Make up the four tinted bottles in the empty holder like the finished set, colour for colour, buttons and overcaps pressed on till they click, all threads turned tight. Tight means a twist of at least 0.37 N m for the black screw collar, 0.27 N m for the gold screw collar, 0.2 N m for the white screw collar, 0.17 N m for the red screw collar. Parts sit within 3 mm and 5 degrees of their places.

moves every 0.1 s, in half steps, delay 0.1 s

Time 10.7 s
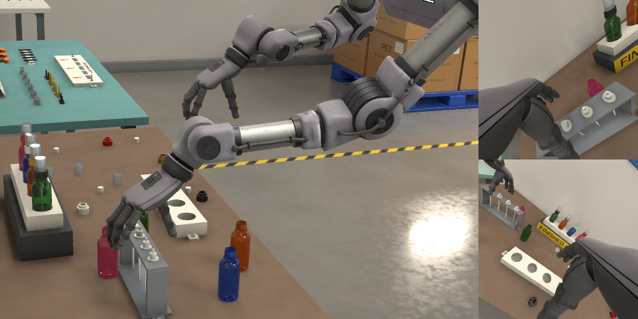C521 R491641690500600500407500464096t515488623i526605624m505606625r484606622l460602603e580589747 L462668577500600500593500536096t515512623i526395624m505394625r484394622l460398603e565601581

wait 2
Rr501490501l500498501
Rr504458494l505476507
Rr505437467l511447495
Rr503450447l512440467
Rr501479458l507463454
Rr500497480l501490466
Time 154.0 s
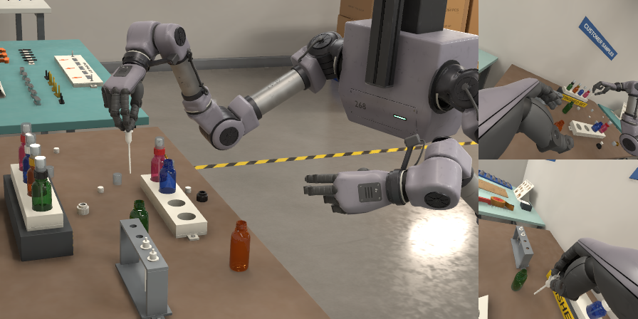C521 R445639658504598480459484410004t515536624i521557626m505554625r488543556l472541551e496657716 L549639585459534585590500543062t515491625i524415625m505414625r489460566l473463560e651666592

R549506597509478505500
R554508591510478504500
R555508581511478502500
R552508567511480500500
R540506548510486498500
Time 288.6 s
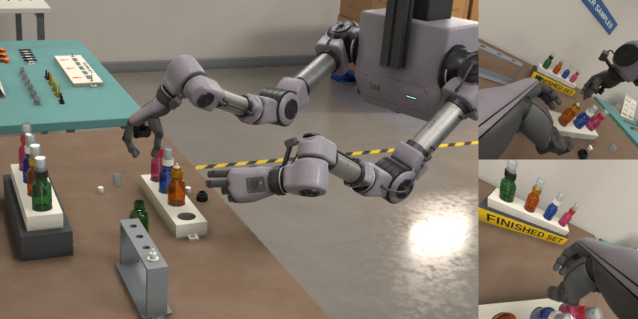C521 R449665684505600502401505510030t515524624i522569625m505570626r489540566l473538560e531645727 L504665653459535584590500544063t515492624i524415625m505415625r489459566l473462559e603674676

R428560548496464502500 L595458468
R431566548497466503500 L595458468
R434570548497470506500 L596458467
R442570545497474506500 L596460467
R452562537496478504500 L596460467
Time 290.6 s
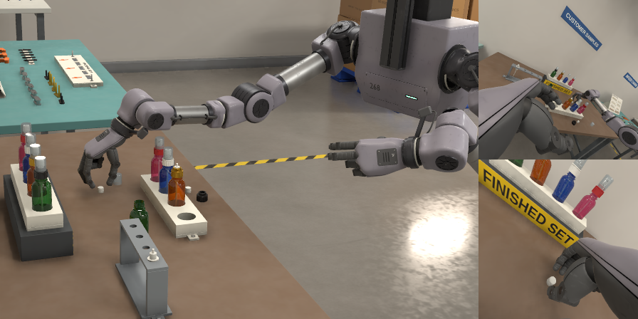C521 R420695704500600500407500464029t515525624i522569625m505569626r489540566l473538560e516648747 L566639632460534585590500543063t515492624i524415625m505415625r489459566l473462559e668666639

R501514499t500505500i500495500m500494500
Rt500504500i500495500m500494500
Rt500504500i500495500m500494500
Rt500504500i499495500m500494500
Rt500505500i499495500m500494499
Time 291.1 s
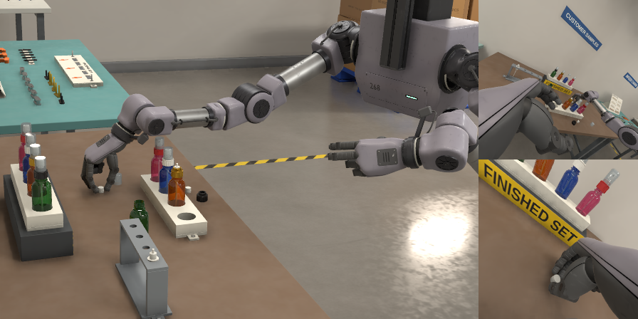C521 R420697703500600500407500464013t515532624i522561625m505559626r489540566l473538560e516649747 L566639632460534585590500543063t515492624i524415625m505415625r489459566l473462559e668666639

Rt500499500i499494500m500499499
Rt500504498i500498499m500497498
R500498500t501511497i500497498m500495498r500500498l500500499
R500492500t501514496i500497498m500494498r500500497l500500497
R497478500t501512497r500500497
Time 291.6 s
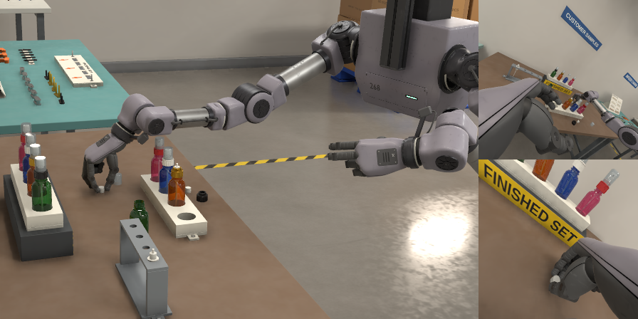C521 R420697703500600500407500464009t515532624i521557625m505557625r489540566l473538559e516649747 L566639632460534585590500543063t515492624i524415625m505415625r489459566l473462559e668666639

R497458500i500494498r500500497l500500498
R500444500r500500497l500500498
R500450500r500500497l500500498
R500470500
R500486500r500501497l500500498
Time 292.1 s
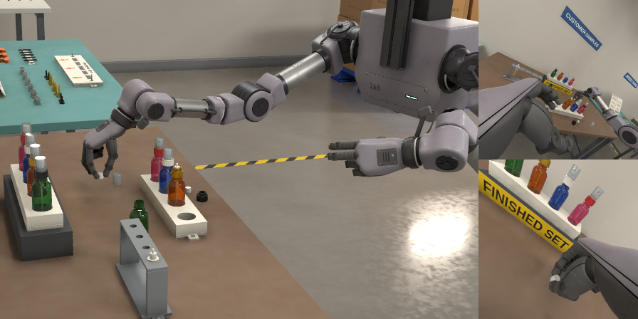C521 R420687703500600500407500464008t515534624i521558625m505557626r489540561l473538555e515647747 L566639632460534585590500543063t515492624i524415625m505415625r489459566l473462559e668666639

R500496500
Rr500501497l500501498
hold
R503498500500498500500
R511488494500496500500r500501499l500501498
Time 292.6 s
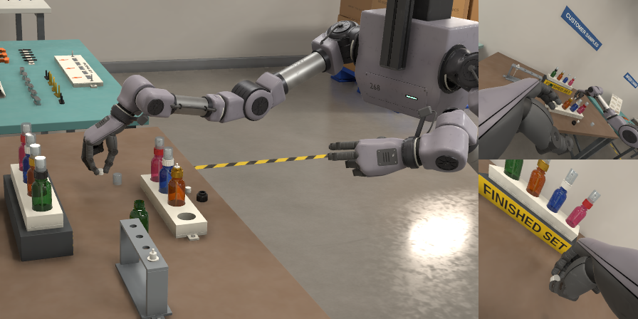C521 R420685703500600500407500464008t515534624i521558625m505557626r488541557l473539553e515647747 L566639632460534585590500543063t515492624i524415625m505415625r489459566l473462559e668666639

R524478486500492500500
R543460474500484500500
R560448465500476500500 L500500500
R571438456497472500500
R576440453499470499500t501512496m500493497r500501500l500501500
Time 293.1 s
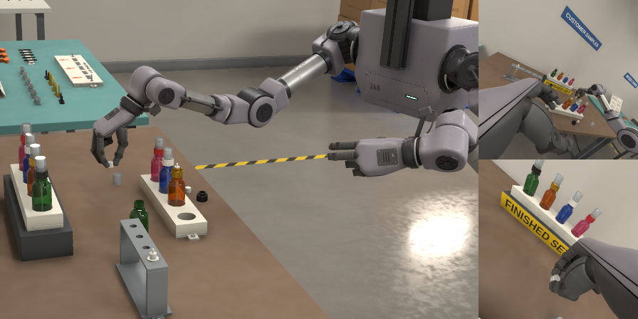C521 R429676698499600500412499453008t515534624i521558625m505557626r488542556l472540551e519652746 L566639633460534585590500543063t515492624i524415625m505415625r489459566l473462559e668666639

R580444452500468500500t501514496i499493498
R583450452500468500500t501515495m500492496
R589456449500466500500
R586464449500466500500i499492497
R587472447499464499500
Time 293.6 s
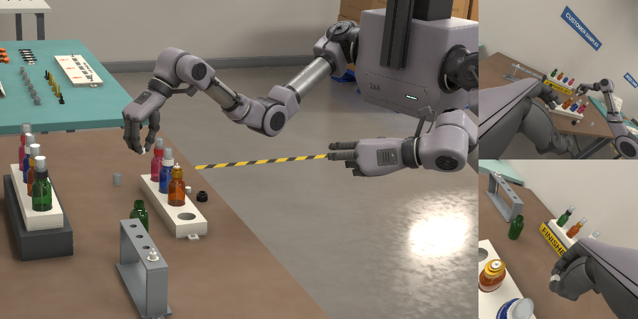C521 R451662686498600499429498429008t515534624i521558626m505557626r488543556l472540551e527656739 L566639633460534585590500543063t515492624i524415625m505415625r489459566l473462559e668666639

R582480450499466499500
R566488461499474499500
R547494470500482500500
R528498482501488499500t500512496i500494498m500493497
R511498494t500510497i500495498m500494497
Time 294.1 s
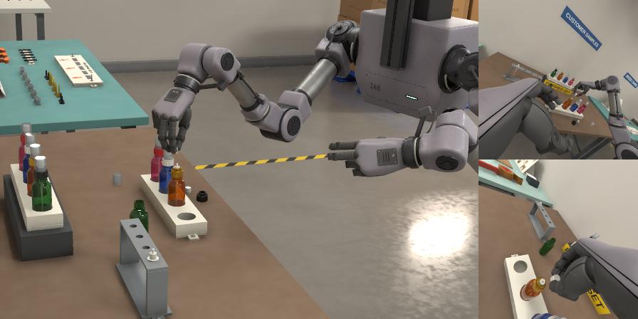C521 R470657674498600498450497413008t515534624i521557625m505556626r488543556l472540551e536657731 L566639633460534585590500543063t515492624i524415625m505415625r489459566l473462559e668666639

hold
R501500499m500494498
hold
hold
hold
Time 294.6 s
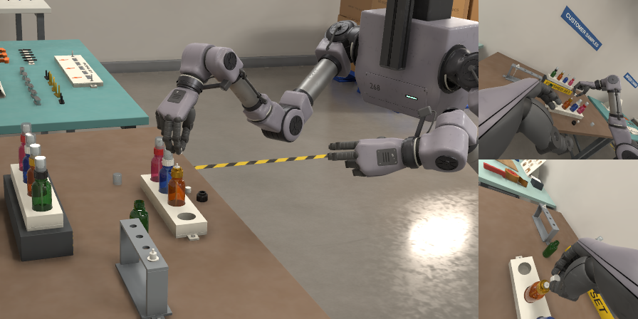C521 R472657673499600498452498412008t515534624i521558625m505557626r488543556l472540551e537656730 L566639633460534585590500543063t515492624i524415625m505415625r489459566l473462559e668666639

R501510501
R503520500501500501500
R503524500
R503522500
R497514500
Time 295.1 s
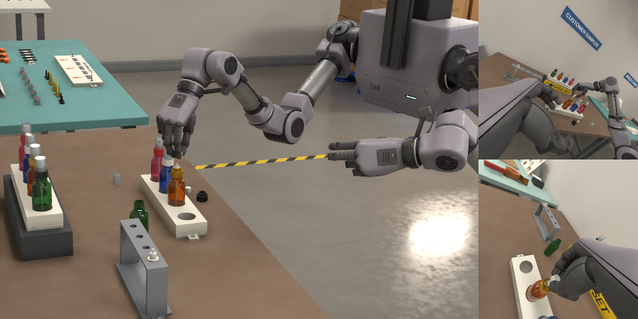C521 R473660673498600499452498412008t515534624i521558625m505557626r488543556l472540551e538658731 L566639633460534585590500543063t515492624i524415625m505415625r489459566l473462559e668666639

R496510499
R496508499
R496508499
R499510499
R500512500
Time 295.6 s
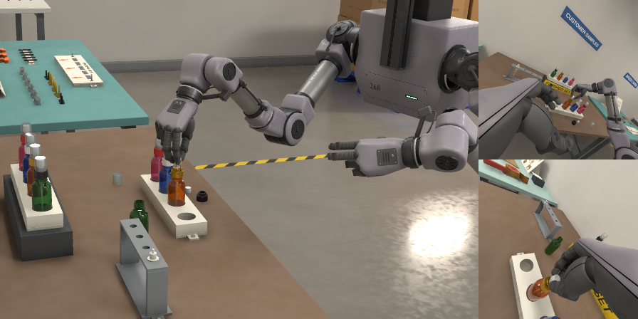C521 R472663673498600499452498412008t515534624i521558625m505557626r488543556l472540551e538659732 L566639632460534585590500543063t515492624i524415625m505415625r489459566l473462559e668666639

Rt501512496i500494498m500493496
Rt501514496i499493498
Rt502515495m500493497
hold
hold
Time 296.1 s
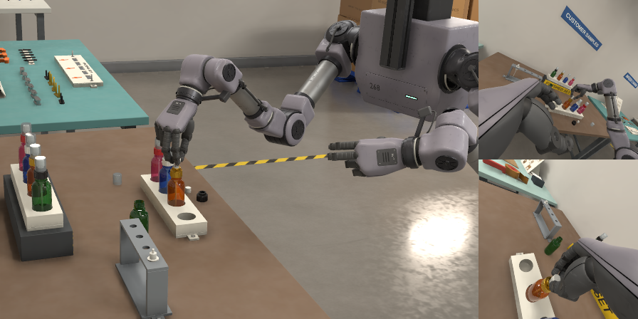C521 R471664673498600498452498412008t515534624i521557625m505556625r488543556l472540551e538660732 L566639632460534585590500543063t515492624i524415625m505415625r489459566l473462559e668666639

R501502501
R503494503
R501482501
R500470500t500512496m500494497
R499472499t500510497i500495498
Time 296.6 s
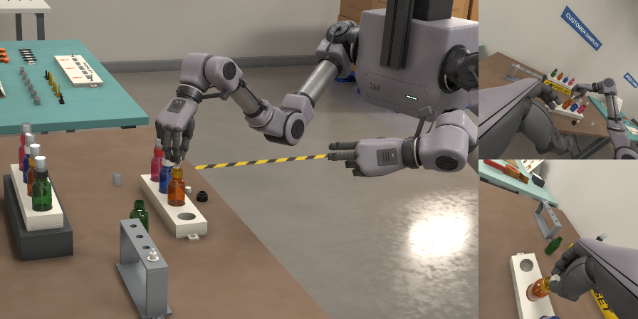C521 R472662673498600499452498412008t515534624i521558625m505556626r488543556l472540551e538659731 L566639633460534585590500543063t515492624i524415625m505415625r489459566l473462559e668666639

R500478500m500495498
hold
hold
hold
hold
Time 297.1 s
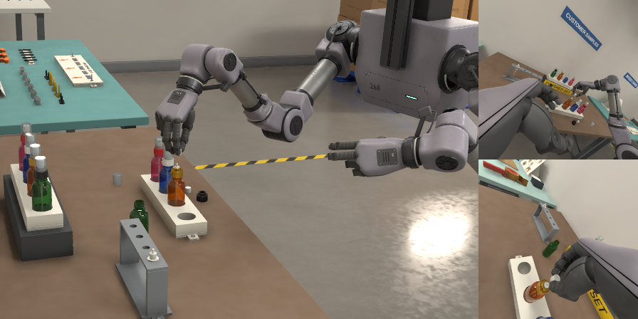C521 R472657673498600499452498412008t515534624i521558625m505557626r488543556l472540551e537656730 L566639633460534585590500543063t515492624i524415625m505415625r489459566l473462559e668666639

hold
R501508501
R504516501
R504520501
R501520501
R497516500
R496510499
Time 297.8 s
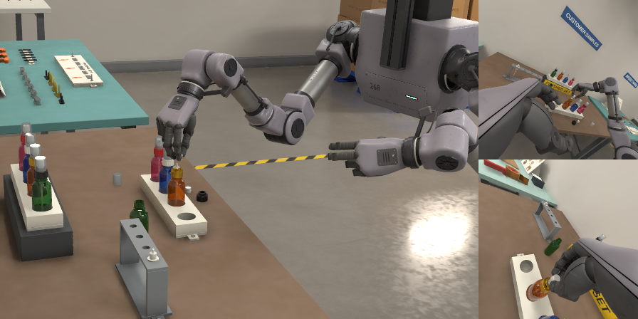C521 R472661673498600499452498412008t515534624i521558625m505557626r488543556l472540551e538659731 L566639633460534585590500543063t515492624i524415625m505415625r489459566l473462559e668666639

R496508499
R497508497
R499510499
R500510500
R500508500
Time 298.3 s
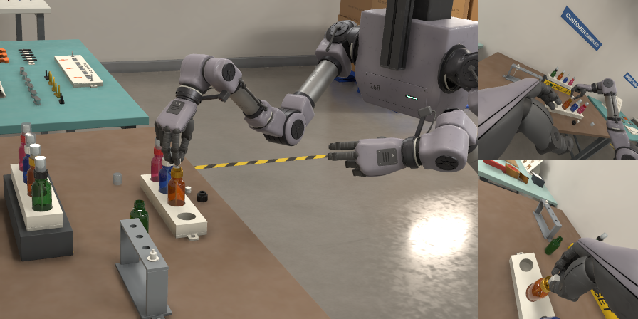C521 R471664673498600499452498412008t515534624i521558625m505557626r488543556l472540551e538660732 L566639633460534585590500543063t515492624i524415625m505415625r489459566l473462559e668666639

hold
hold
hold
R501502501t502519493i499490496m500490495r500499501l500499501
R503506503t504531486i499483493m500484491
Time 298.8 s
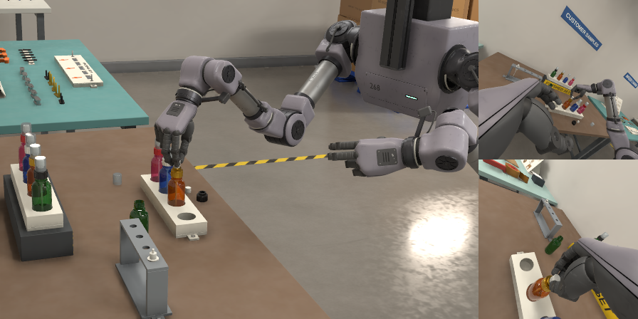C521 R471665673498600499452498412008t515534624i521558625m505557626r488543556l472540551e538660732 L566639633460534585590500543063t515492624i524415625m505415625r489459566l473462559e668666639

R503512503t505537481i498480491m500481489
R504520504t506541477i498478489m500479487
R507528507t507545473i498475488m500477486r500501499l500501499
R509536508t508548469i498473486m500474484
R510542510t508548467
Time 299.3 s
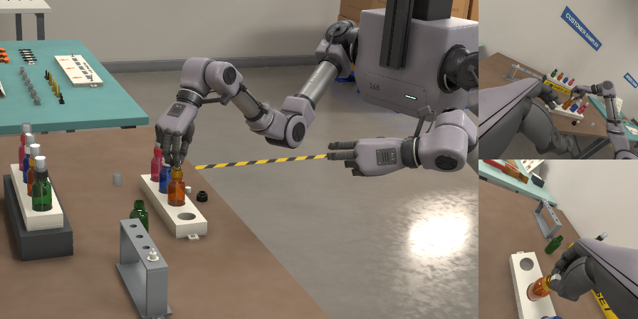C521 R472666673497600497452496412005t515536623i521557625m505556625r488543556l472540551e539662733 L566638632460534585590500543063t515492624i524415625m505415625r489459566l473462559e668666639

R512544511t508547468
R512540508i498474486m500475485
R510536507
R507526504
R504514501
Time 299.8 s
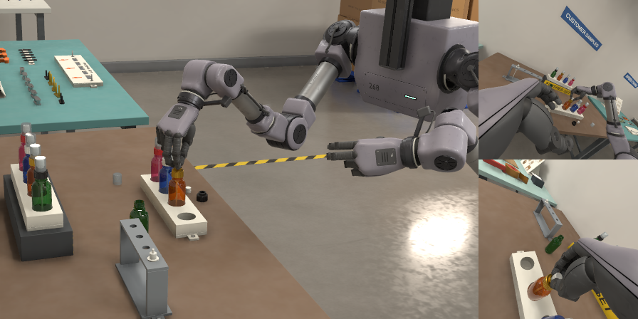C521 R472667674496600497452496412004t515537623i521557625m505555624r488543556l472540551e541663733 L565639632460534585590500543063t515492624i524415625m505415625r489459566l473462559e668666639

R501502499
R499494499
R497488497
R497482497t507542474i498477489m500477486r500500499
R499484499t506536480i498481491m500480488
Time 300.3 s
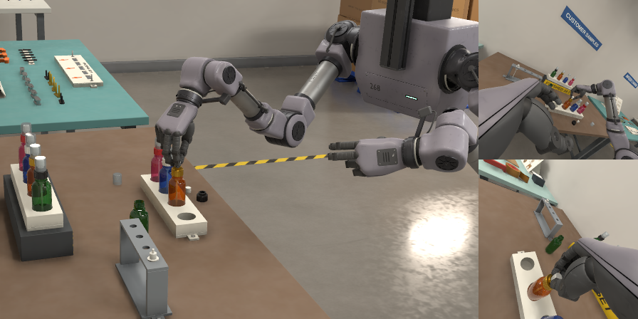C521 R472665673498600499452498412004t515537623i521557625m505556625r488543556l472540551e539661732 L566639633460534585590500543063t515492624i524415625m505415625r489459566l473462559e668666639

R500488500t505535481m500481489
hold
hold
hold
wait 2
R500512500
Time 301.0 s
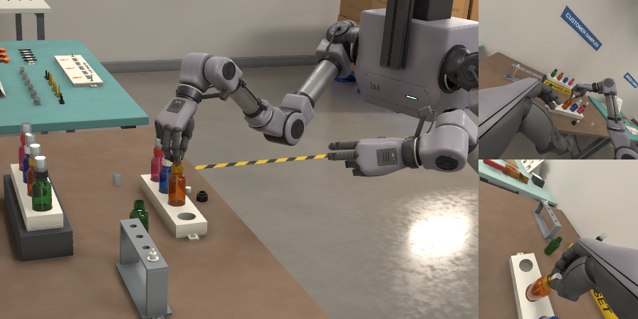C521 R472663673498600499452498412005t515537623i521557625m505556625r488543555l472540551e538659732 L566639633460534585590500543063t515492624i524415625m505415625r489459566l473462559e668666639

R500522500
R500520500
R500512500t503527488i499485494m500485492
Rt501510497i500495498m500495498
Rt500500499i500501500m500501500
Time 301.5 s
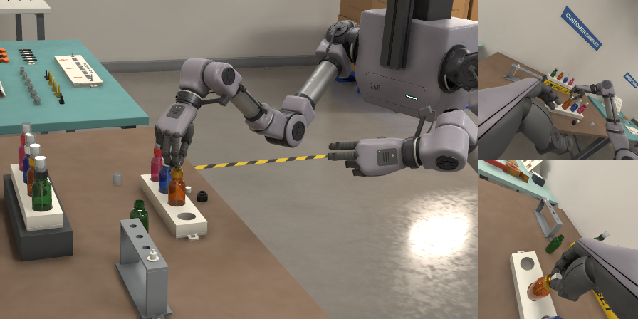C521 R471666673498600499452498412005t515537623i521557625m505556625r488543555l472540551e539661732 L566639633460534585590500543063t515492624i524415625m505415625r489459566l473462559e668666639

Rt500500499
Ri500501500m500501500
Rt499500500m500501500
Rt499498500i500503500m500503500
Rt499494500i501507499m500509500r500499503l500499502
